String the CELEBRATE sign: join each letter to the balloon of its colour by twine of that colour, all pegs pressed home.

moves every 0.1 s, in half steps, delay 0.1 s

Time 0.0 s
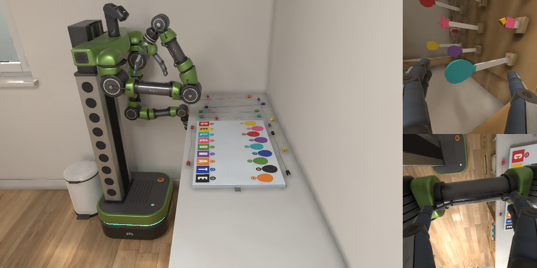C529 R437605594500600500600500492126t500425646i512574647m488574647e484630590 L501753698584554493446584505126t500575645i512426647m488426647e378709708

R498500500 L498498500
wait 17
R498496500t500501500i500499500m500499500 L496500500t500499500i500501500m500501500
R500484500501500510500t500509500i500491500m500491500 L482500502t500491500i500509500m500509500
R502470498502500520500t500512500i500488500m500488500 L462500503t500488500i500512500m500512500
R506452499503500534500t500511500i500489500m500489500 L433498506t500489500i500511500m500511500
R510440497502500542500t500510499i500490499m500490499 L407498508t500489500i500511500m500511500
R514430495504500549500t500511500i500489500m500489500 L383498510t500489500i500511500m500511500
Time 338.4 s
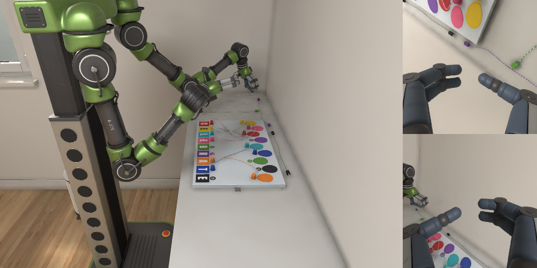C529 R530594528584487553547468418025t500478629i512521630m488521631e427651469 L571647634539582458487550586025t500522630i512479631m488479631e481625607

L520496544539532515500
L520500542541532518500
L522502542541532518500
L523506540541532518500
L521508540539532517500
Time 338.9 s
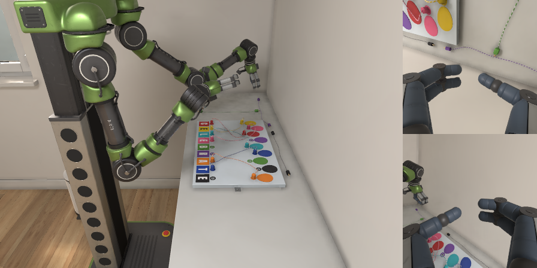C529 R530594528584487553547468418025t500478629i512521630m488521631e427651469 L575648643521595475503525597025t500522630i512479631m488479631e489617607

L519508536535530517500
L515510533533528515500
L512508525527524512500
L508506519521518510500
L505502510
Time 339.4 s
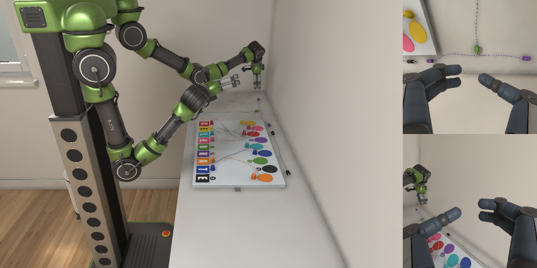C529 R530594528584487553547468418025t500478629i512521630m488521631e427651469 L579650651507600493520505598025t500522630i512479631m488479631e493613606

L502500504508506503500
hold
hold
L496498498500500500500
hold
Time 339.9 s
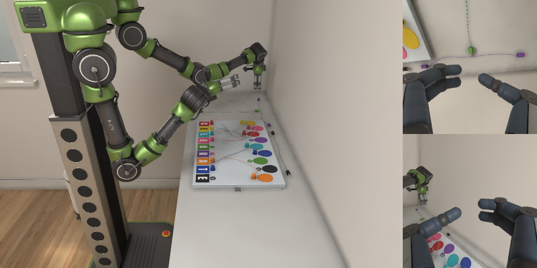C529 R530594528584487553547468418025t500478629i512521630m488521631e427651469 L579651652505600498524501597025t500522630i512479631m488479631e493612605

hold
R498508498e502510500 L498506500e504506500
R498526498e502526500 L498522500e504522500
R496546498e500544500 L498544498e502540500
R496560498e496554500 L498560498e502552500
R498566498e496558500 L498566498e500556500
R498562498e498558500 L498562498e502556500
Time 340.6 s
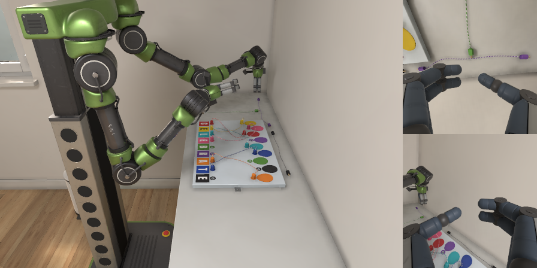C529 R530601528584487553547468418025t500478629i512521630m488521631e426659469 L579658652505600497524501597025t500522630i512479631m488479631e493620605

R498554498e504558500 L496554498e502556500
R496538498e512552503 L496538498e504548500
hold
hold
L498498498
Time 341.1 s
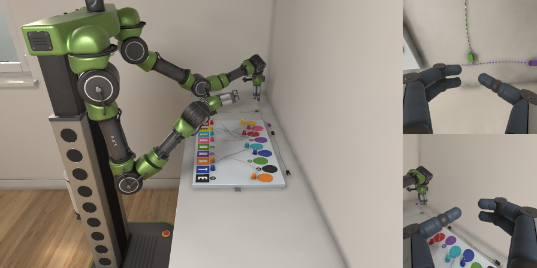C529 R530609528584487553547468418025t500478629i512521630m488521631e427667469 L579667652505600497524501597025t500522630i512479631m488479631e493628605

hold
hold
L498528500500502500500
L496558502500504500500
L496584502
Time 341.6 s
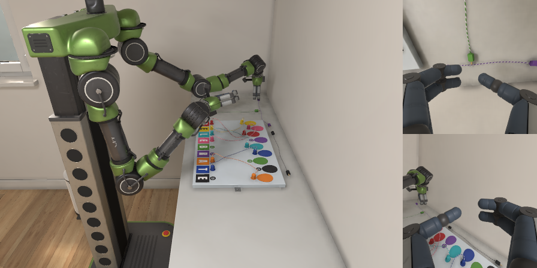C529 R530610528584487553547468418025t500478629i512521630m488521631e427667469 L579669652505600497524501597025t500522630i512479631m488479631e493629605

R498500498 L496590502500506500500
L496584500
L496574500
L496556498
L496538498502500498500
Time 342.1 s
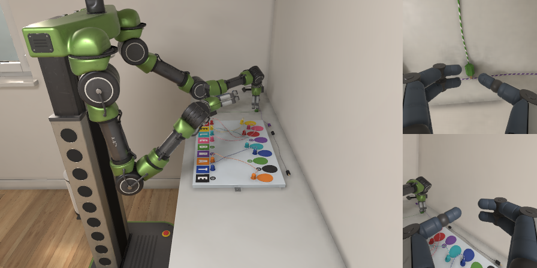C529 R530610528584487553547468418025t500478629i512521630m488521631e427667469 L579685653504600497527502596025t500522630i512479631m488479631e491631605

L498524498
L498516498
hold
hold
hold
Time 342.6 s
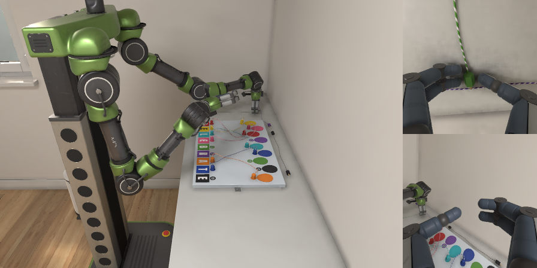C529 R530610528584487553547468418025t500478629i512521630m488521631e427667469 L579690653505600498527501596025t500521629i512479631m488479631e491631605

hold
Lt500496501i500505500m500505500
hold
Lt500496501i500505500m500505500
Lt500495500i500505500m500505500
Lt500495500i500505500m500505500
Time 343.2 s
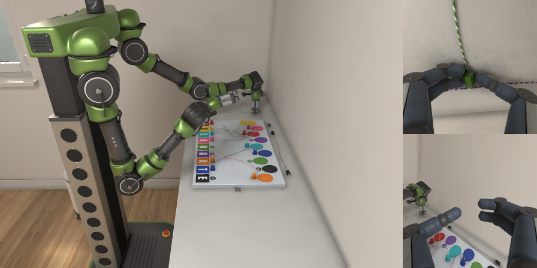C529 R530610528584487553547468418025t500478629i512521630m488521631e427667469 L579690653505600498527500596014t500516629i512485631m488485631e491631605

Lt500495500i500505500m500505500
Lt500501501i500505500m500500499
Lt500501500i500506499m500500499
Li500506499
Li500506499
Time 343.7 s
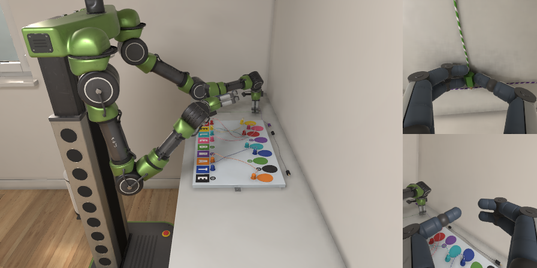C529 R530610528584487553547468418025t500478629i512521630m488521631e427667469 L579690653505600498527500596010t500515629i512490631m488486631e491631605

Li500506499
Li500506499
Li500506499
Li500506499
Li500506499
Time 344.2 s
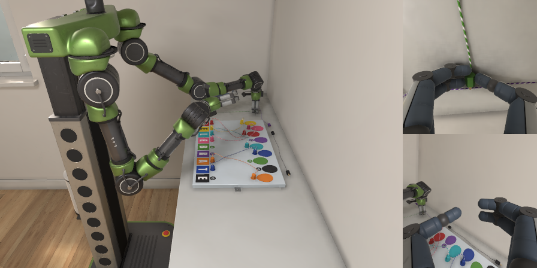C529 R530610528584487553547468418025t500478629i512521630m488521631e427667469 L579690653505600498527500596008t500516629i512494632m488486631e491631605

Lt500498499i500502498m500502499
Lt500496498i500503497m500503498
Lm500503499
L496496500
L496486498
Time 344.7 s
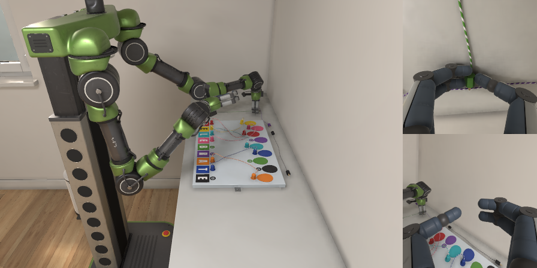C529 R530610528584487553547468418025t500478629i512521630m488521631e427667469 L579690653505600498527501596007t500515628i512495631m488487630e491632605

L494468499496498496500
L490444501493496489500
L478416502486494481500
L464390501480494472500t500499500i500502499m500501500
L446374501477494466500
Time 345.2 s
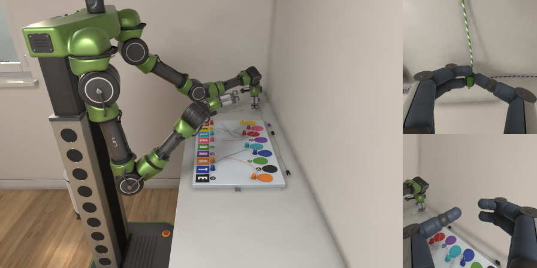C529 R530610528584487553547468418025t500478629i512521630m488521631e427667469 L577679653513599492525504597006t500514628i512495631m488487630e487636606

L430368502475494462500
L418372501475494460500i500503499m500502499
L407376502475494460500t500498499
L402380501475494460500i500503498
L397384503475494460500t500497499i500504498m500503499
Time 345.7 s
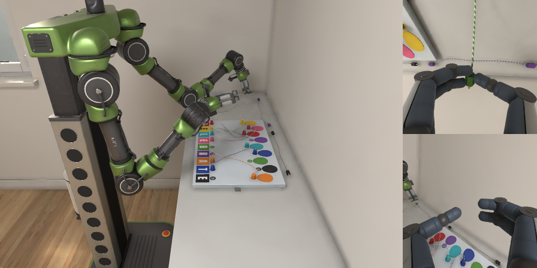C529 R530610528584487553547468418025t500478629i512521630m488521631e427667469 L563654653539589479523513597006t500514628i512495631m488488631e473646609

L396388501475494460500
L393388503475494460500t500497499
L391390502477494460500t500497499
L391390502477494462500
L393390503477494462500m500503498
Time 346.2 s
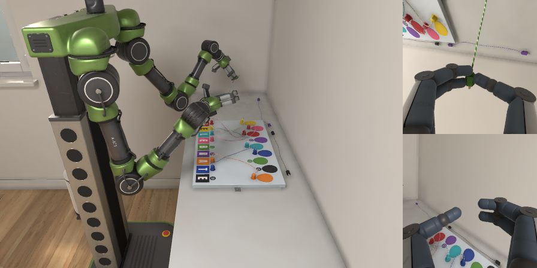C529 R530610528584487553547468418025t500478629i512521630m488521631e427667469 L543633654563571469523521595005t500513628i512496631m488488631e461651614

L393390503477494462500
L395388503477494462500
L398388501477492462500t500497499
L402386501477492464500
L406384500477492466500
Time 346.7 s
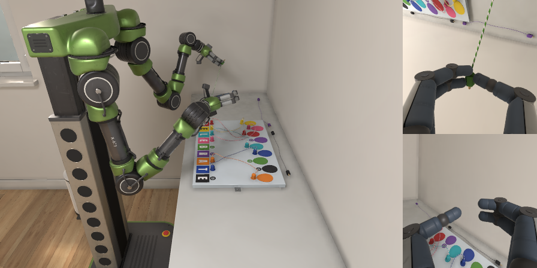C529 R530610528584487553547468418025t500478629i512521630m488521631e427667469 L524611655580548464524529592004t500513628i512496631m488488631e450652621

L412384500479494468500
L420388499479494470500
L432398498482496474500
L444412497484496480500
L460434496489498487500t500498499i500503498m500502499
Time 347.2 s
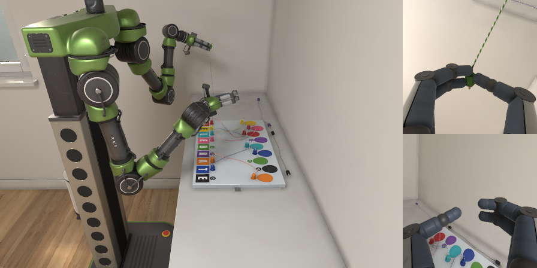C529 R530610528584487553547468418025t500478629i512521630m488521631e427667469 L509590655589527463527537589004t500513628i512496631m488488631e443648631

L476460498493498491500t500499500
hold
hold
hold
hold
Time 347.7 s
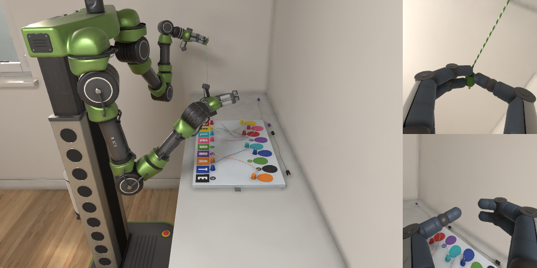C529 R530610528584487553547468418025t500478629i512521630m488521631e427667469 L507585655590522463527539588005t500514629i512496631m488488631e442647634

hold
hold
hold
hold
B498495500
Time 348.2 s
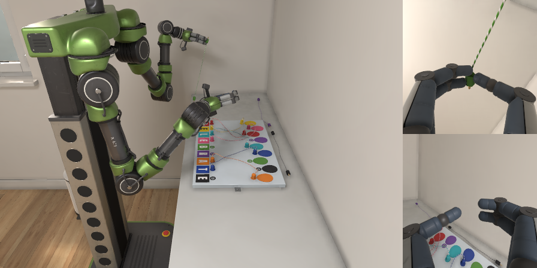C529 R530610528584487553547468418025t500478629i512521630m488521631e427667469 L507585655590522463527539588005t500514629i512496631m488488631e442647634

B495486500
B492476501
B489467501
B486459501
B483451501
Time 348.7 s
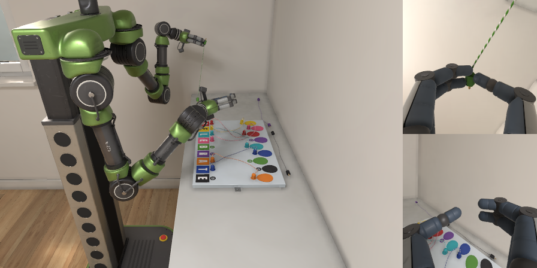C529 R525610516584487553547468418025t500478629i512521630m488521631e422667456 L502585642590522463527538588005t500514629i512496631m488488631e437647621

B481445502
B479440502
B478436502
B477433502
B477432502
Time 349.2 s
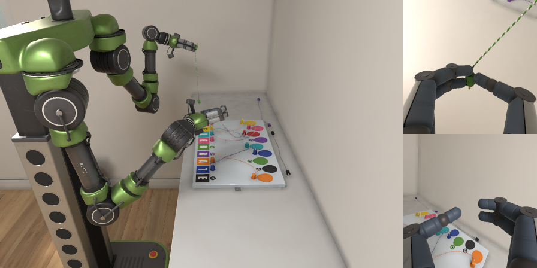C529 R514610486583487553547468418025t500478629i512521630m488521631e411667425 L489585612590522463526539588005t500514629i512496631m488488631e424647590

B476432502
B477433501
B477435501
B479439502
B481444502
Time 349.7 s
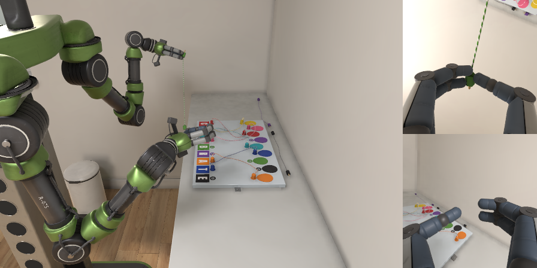C529 R501610452583487554548468418025t500478629i512521630m488521631e399667392 L476585579591522464526538589005t500514629i512496631m488488631e411647556

B483450502
B485458501
B488466501
B491475500
B495484500
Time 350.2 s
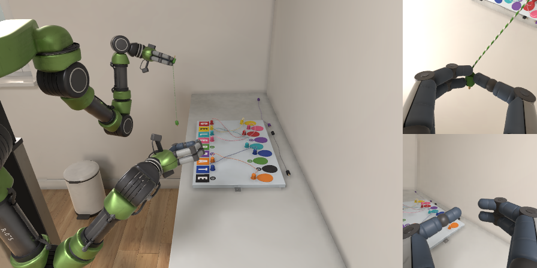C529 R494610433583487554548468418025t500478629i512521630m488521631e393667374 L468584559591522464526538589005t500514629i512496631m488488631e404647538

B498493500
hold
hold
hold
hold
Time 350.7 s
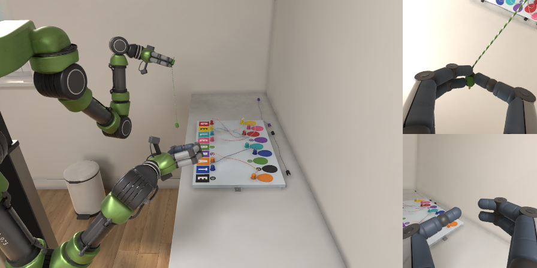C529 R493610431583487554548467419025t500478629i512521630m488521631e392667370 L468585558591522464526539589005t500514629i512496631m488488631e403647534

hold
L497496494
hold
hold
hold
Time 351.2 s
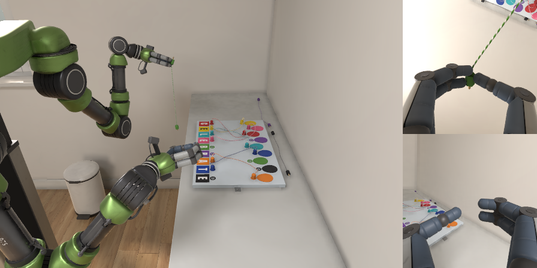C529 R493610431583487554548468419025t500478629i512521630m488521631e392667370 L467585557591522464526539589005t500514629i512496631m488488631e403647534

hold
hold
hold
hold
hold
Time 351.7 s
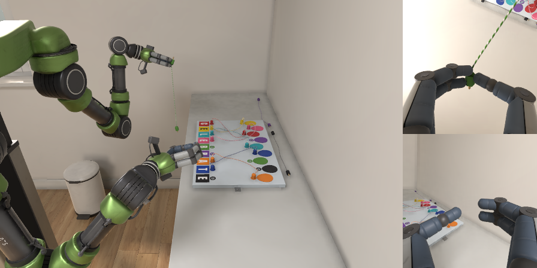C529 R493610431583487554548468419025t500478629i512521630m488521631e392667370 L467585557591522464526538589005t500514629i512496631m488488631e403647534

hold
hold
L504498476494508497500
L510498453488516495500
L521500422481526490500
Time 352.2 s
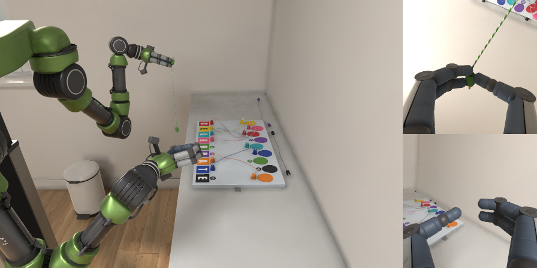C529 R493610431583487554548468419025t500478629i512521630m488521631e392667370 L468585556590521462527539588005t500514629i512496631m488488631e403647534

L527502400475532488500
L530502384471536489500
L533502376469540491500
L535500371468540493500
L536502369466540495500
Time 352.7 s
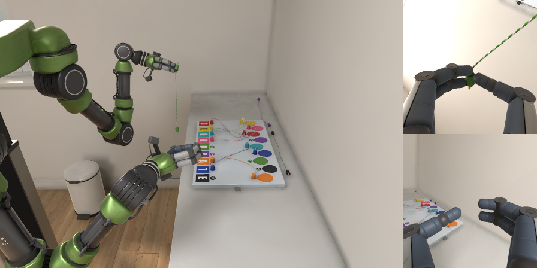C529 R493610431583487554548468419025t500478629i512521630m488521631e392667370 L474585533579505439550552569005t500514629i512496631m488488631e407652525

L538500363466540497500t500498499
L539500359466540501500
L539500355467538505500
L537500353469536507500
L537500353469534511500
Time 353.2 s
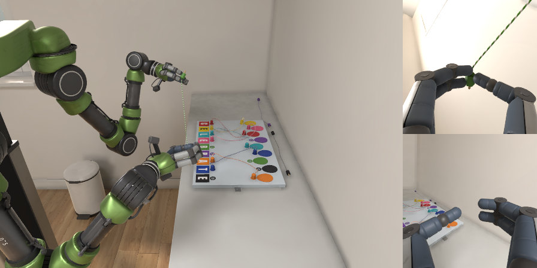C529 R493610431583487554548468419025t500478629i512521630m488521631e392667370 L481585508562491422563564543005t500514629i512496631m488488631e411656515

L537500353471530513500t500497499
L537498353473528516500i500504498
L537498353474526518500t500496498m500503498
L537498353476522520500
L537502353476520524500
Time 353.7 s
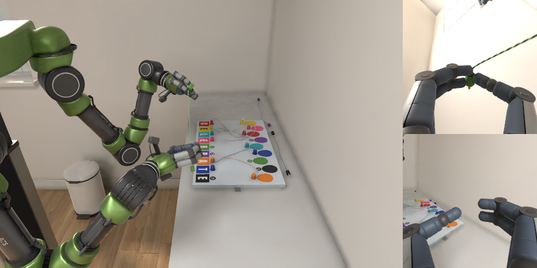C529 R493610431583487554548468419025t500478629i512521630m488521631e392667370 L489585480547480414562576517004t500513629i512496631m488488631e417658503

L537506353478516526500i500504497
L539514355477514528500
L542530363479510532500
L545550377479506538500
L548572412478502542500
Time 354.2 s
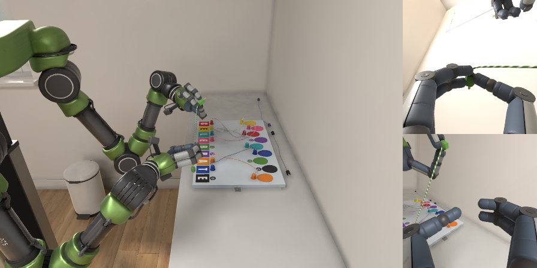C529 R493610431583487554548468418025t500478629i512521630m488521631e392667370 L497587452543475413548588498004t500513628i512496631m488488631e422659490

L549588450476496544500
L543594492476492544500
L538590523476490544500t500498499
L536578547474488544500t500499500i500502499m500502499
L539568564474486542500
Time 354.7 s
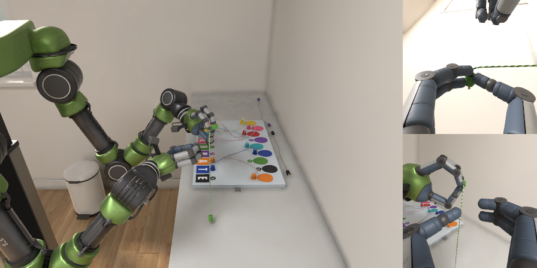C529 R493610430583487554548468419025t500478629i512521630m488521631e392667370 L507605447554475420518597482003t500513628i512498630m488488631e414663483

L543556576472484542500
L547548586472484542500
L552544591472484542500
L554542593472484542500
L556544593472482542500
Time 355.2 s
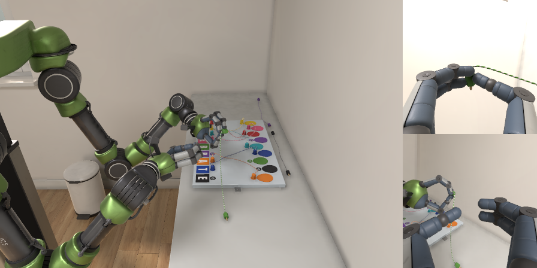C529 R493610431583487554548468419025t500478629i512521630m488521631e392667370 L517616463568478430494593465003t500513629i512498630m488488631e414663487

L558544593472482540500
L556548591472482540500
L554552589472484540500
L555556587472484542500
L553562583472484542500
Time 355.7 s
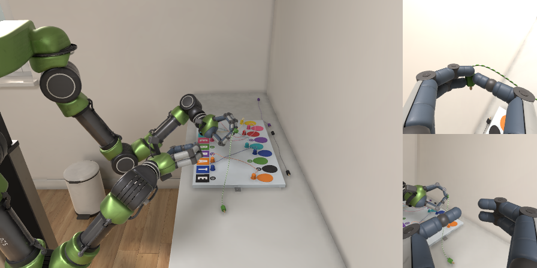C529 R493610431583487554548468419025t500478629i512521630m488521631e392667370 L528625480579486441476582448003t500513629i512498630m488488631e418661492

L551566579472482542500
L548570574472482542500
L546574572472482542500
L544578570472484542500
L542582566472484542500
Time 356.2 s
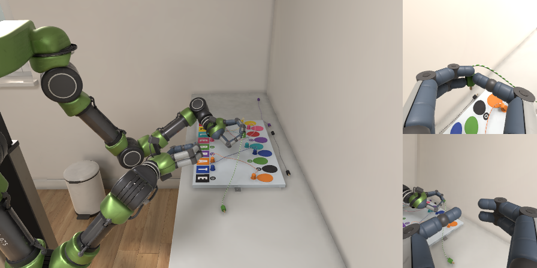C529 R493610431583487554548468419025t500478629i512521630m488521631e392667370 L539640497588501453462559429003t500513629i512498630m488488631e424657498

L541586562472484542500
L537588557472484542500
L535590553472484540500
L532592549474482542500
L530592547474482540500
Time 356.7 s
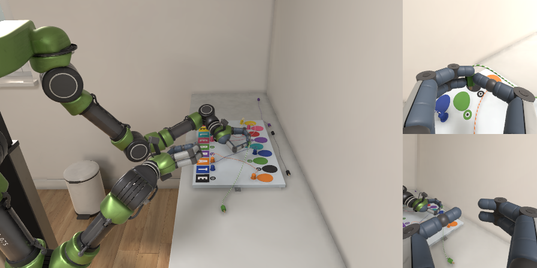C529 R493610431583487554548468419025t500478629i512521630m488521631e392667370 L547658509590517460457533416003t500513629i512498630m488488631e429652503

L526586542477484538500
L523576536479486534500
L518562526481488528500
L511548517486490523500
L505528510491492515500
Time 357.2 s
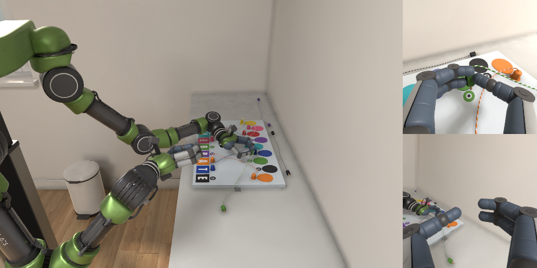C529 R493610431583487554548468419025t500478629i512521630m488521631e391667370 L552674516588532465460510409003t500513629i512498630m488488631e435647508

hold
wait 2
L498498498
hold
hold
L496506496508504497500
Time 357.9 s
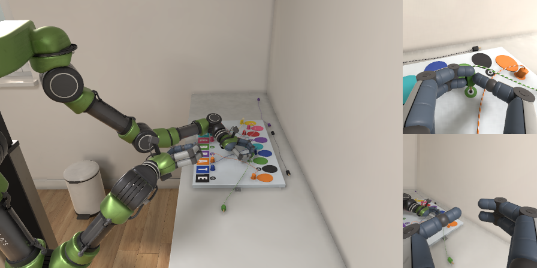C529 R493610431583487554548468419025t500478629i512521630m488521631e391667370 L552676517588534466462507408003t500513629i512498630m488488631e436646508

L497512494514508495500
L499516492514508495500
L503514494
L503514494
L502514496
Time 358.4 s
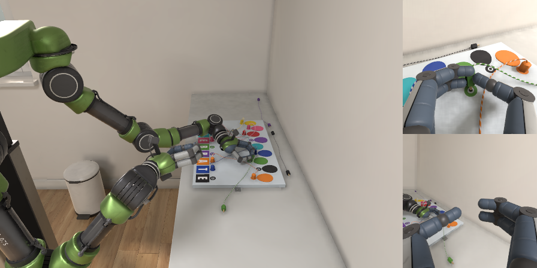C529 R493610431583487554548468419025t500478629i512521630m488521631e391667370 L553679516587534465458514410003t500513629i512498630m488488631e437646508

hold
L500504498
hold
Li500501500
Lt500498499i500500499m500502499
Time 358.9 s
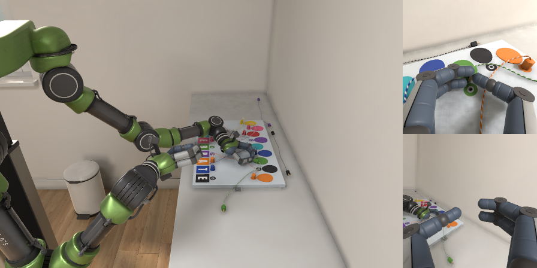C529 R493610431583487554548468419025t500478629i512521630m488521631e391667370 L553680516587535465458514410001t500512628i512498630m488489630e437645508

hold
Lt500497501i500498500m500504500
L498490498t500506502i500485501m500494501
L498476498t500511501i500482501m500489501
L498460498
L498450498t500506500
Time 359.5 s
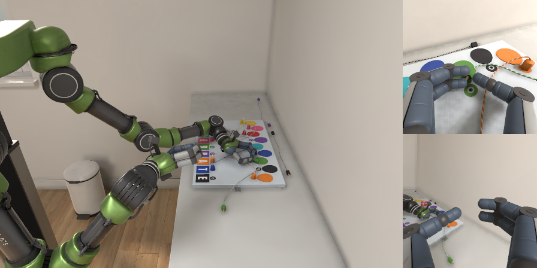C529 R493610431583487554548468419025t500478629i512521630m488521631e391667370 L553679516587535465459514410016t500517629i512485630m488484631e437645508

L498446498
L498446498
L498450498i500499500
hold
L496480498
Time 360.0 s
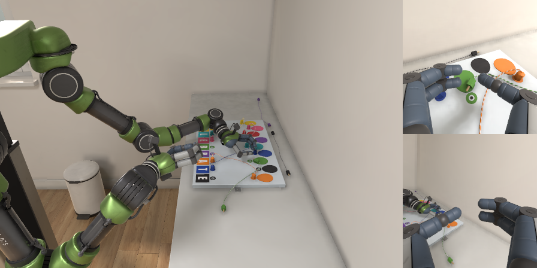C529 R493610431583487554548468419025t500478629i512521630m488521631e391667370 L553669516587535465459514410024t500521629i512480630m488480631e437646508

hold
hold
hold
hold
R498492498e502492500 L498490498e502490500
R498476498e502478500 L498476498e502476500
